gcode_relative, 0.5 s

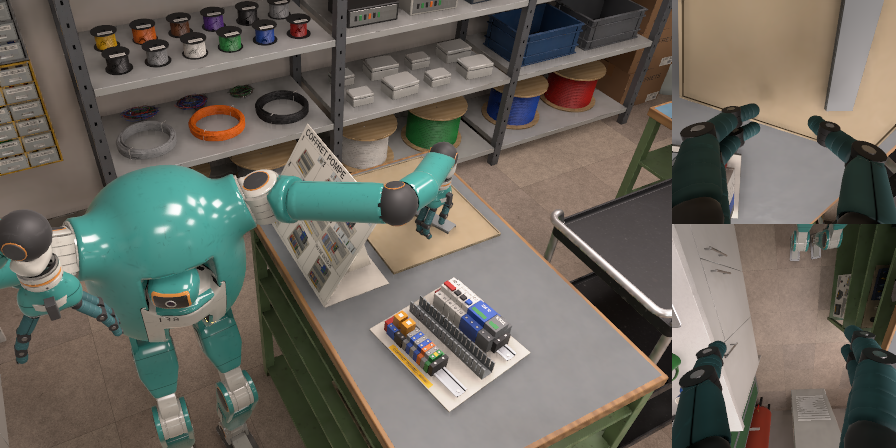R 377 -225 385, 0 0 -100, 0 100 0, 126, tips 0 -75 146, 12 74 147, -12 74 147. L 132 697 75, 3 2 -100, -32 95 1, 53, tips 0 36 145, 12 -35 146, -12 -35 146. Base. Camera 1123 -130 1215, -66 35 -67, 45 89 2

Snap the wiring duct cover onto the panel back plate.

T2 G91 G1 X-113.5 Y33.1 Z-20.1 A-1.1 B1.2 C3.0 S53.8
